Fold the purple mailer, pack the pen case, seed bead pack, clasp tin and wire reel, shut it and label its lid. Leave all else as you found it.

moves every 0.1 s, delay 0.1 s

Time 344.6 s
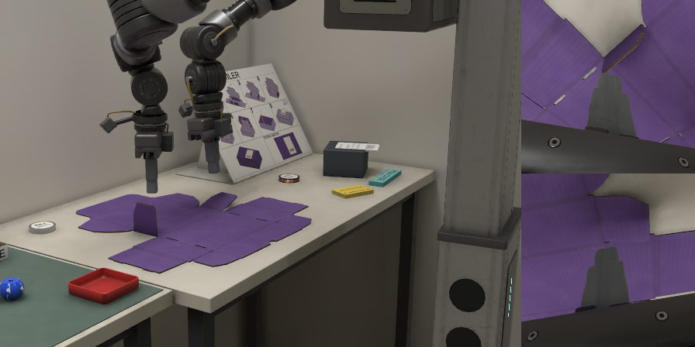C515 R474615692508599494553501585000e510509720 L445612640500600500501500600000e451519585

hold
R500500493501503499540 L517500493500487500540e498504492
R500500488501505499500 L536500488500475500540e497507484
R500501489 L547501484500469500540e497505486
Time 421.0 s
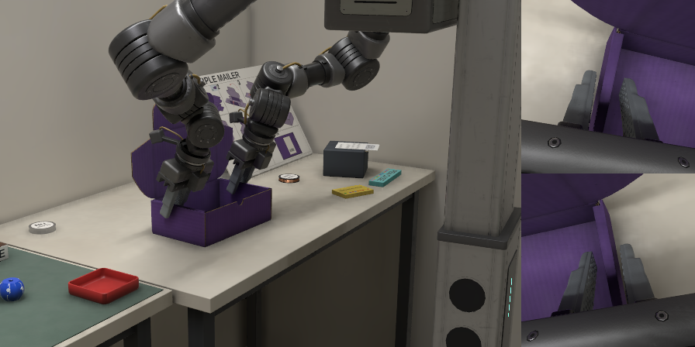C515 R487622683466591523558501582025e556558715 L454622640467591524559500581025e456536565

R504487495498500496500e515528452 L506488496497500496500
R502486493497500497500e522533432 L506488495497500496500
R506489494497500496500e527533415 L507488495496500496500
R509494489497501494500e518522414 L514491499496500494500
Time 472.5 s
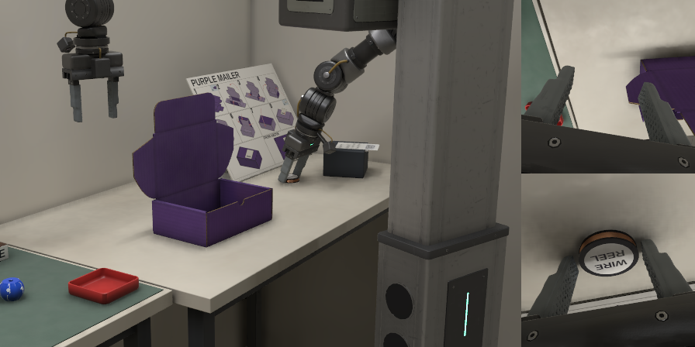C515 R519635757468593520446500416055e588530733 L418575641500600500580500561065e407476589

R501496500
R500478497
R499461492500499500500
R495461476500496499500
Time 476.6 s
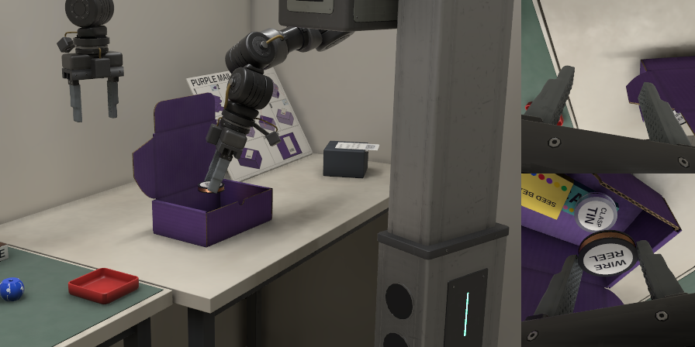C515 R473614646463593495516501401055e538532697 L418575641500600500580500561065e407476589

R497534503
R500528500e502510490
R501520499
R500510500
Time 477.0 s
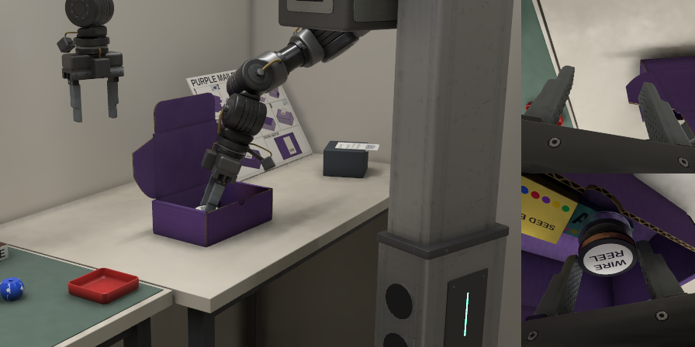C515 R472626648463593494516500401055e539536693 L418575641500600500580500561065e407476589

hold
hold
hold
hold
hold
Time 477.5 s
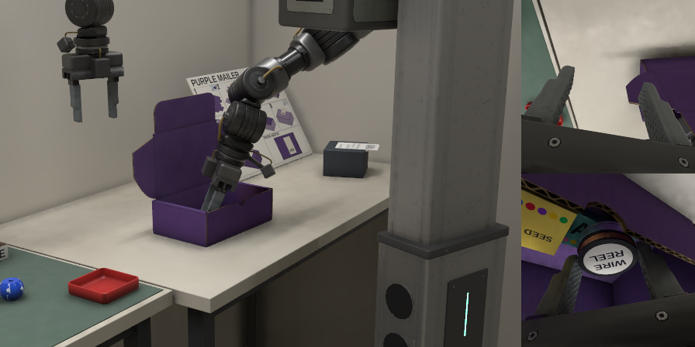C515 R472628648463593494516500401055e539537692 L418575641500600500580500561065e407476589

R501499500
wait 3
R500500500500500500510 L500500500500500500490
hold
hold
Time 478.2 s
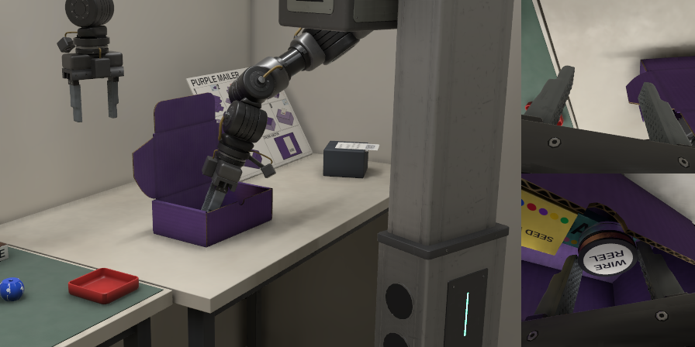C515 R472628648463593495516500401057e539537692 L418575641500600500580500561065e407476589

hold
R501487500 L501502500502492497500
R501465500 L503505500506478492500
R504451505499499500500e498478525 L503508499509467488500
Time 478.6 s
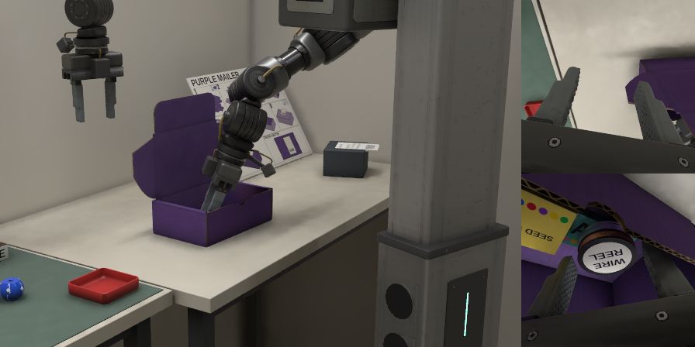C515 R472625648463593494516500401065e539535695 L418575641503600502575497566055e406478585

R511450513498496501500e505475535 L503508499511463487500
R522457523497492502500 L503508499510462485500
R531466532496489503500 L505508500508463483500
R536472538496487503500 L505509501506464481500
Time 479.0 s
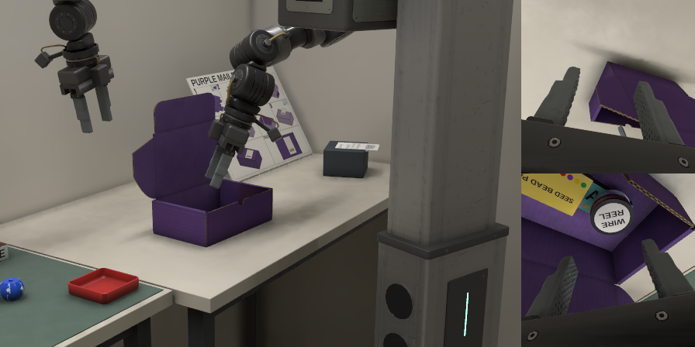C515 R478606653462592489523498403065e545526712 L419579640517596521530475592055e406485570

R537474539495486504500e547479552 L505509502505465480500
R538474539495486504500 L504509500505466478500
R537474538495487504500 L504509499504467476500
R537474537495488505500 L504510498502468474500
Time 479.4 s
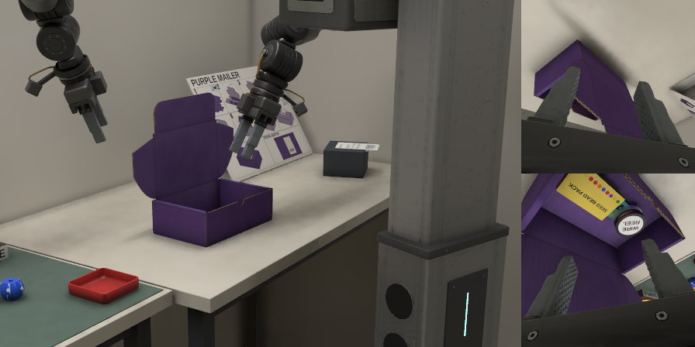C515 R493596669460588476541494409065e566518732 L421583641529588539475468591055e408491559

R537474537495488505500 L503509499500470472500e505512485
R537474538496488506500 L504508500499471471500
R536474539496488506500 L504508501499471471500
R522477537495487507500e546477515 L503507500499477477500
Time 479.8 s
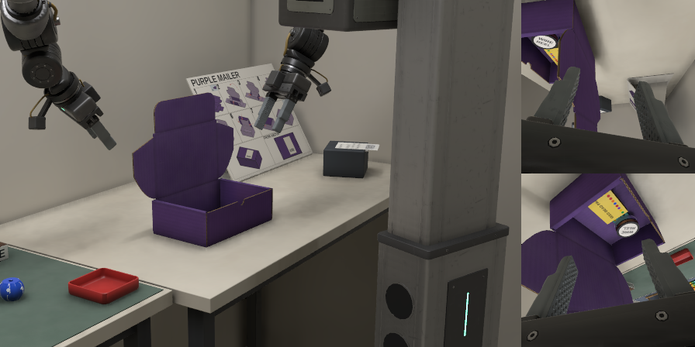C515 R508585685458583464556493418065e590509743 L422586641541573554430488570055e410497553

R498481533494485509500 L501503499500489488500
R473486527494485510500
R454494518495487510500 L499501500
R444498511496489509500 L499502500500500500500
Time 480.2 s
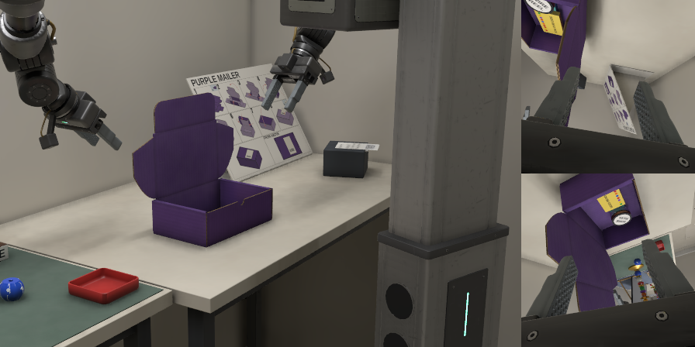C515 R505578697457575449572495431065e590505744 L423587640544567560419500559055e411499552

R441500508496490509500
R454499506497492507500
R477500502
R495500501500499501500
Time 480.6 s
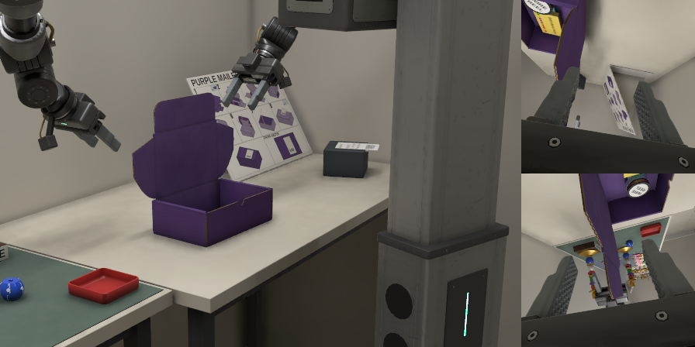C515 R484577700457567440581500441065e573506740 L422588640544567560419500558055e411499552

hold
hold
R500500500
hold
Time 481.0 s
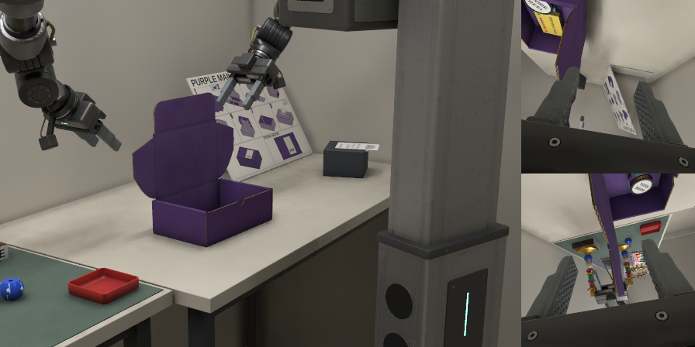C515 R484578700456567440581500442065e573506740 L423588641544567560419500559055e411499552

hold
R499500499 L500500500
hold
hold
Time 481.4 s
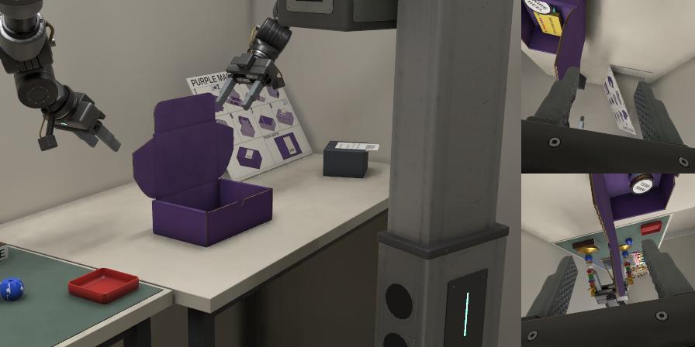C515 R483578700456567440581500442065e573507739 L423588640544567560419500559055e411499552

hold
hold
R492512490500501499470 L504506506
R484524480499501499500 L508512512
